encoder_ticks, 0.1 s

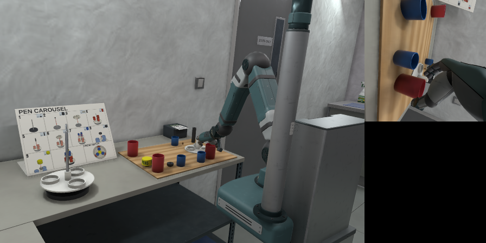R joints 15 31 122 -31 -63, 622 -176 86, 39 -66 -64, 86 51 0, 72, tips 15 5 124, 21 92 125, 4 92 125. Torso joints 622. Camera -502 788 564, 80 -55 -24, -55 -83 7
2219,2395,3432,1693,1328,72,15,5,124,21,92,125,4,92,125,622

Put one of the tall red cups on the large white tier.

2227,2429,3413,1679,1327,62,15,10,124,21,87,125,4,87,125,622
